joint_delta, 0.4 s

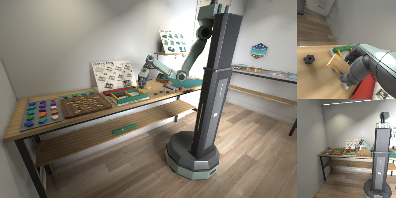R joints -50 16 105 36 -100 -65, 305 469 80, 9 11 -99, -59 81 4, 44, tips 20 24 149, 30 87 150, 8 87 150, -14 51 68. Torso joints 676. Base. Camera -779 1112 488, 77 -50 -39, -54 -84 1

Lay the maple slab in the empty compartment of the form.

R480578388548446377485t502531492i499484496m500485495r500500500 B500500500
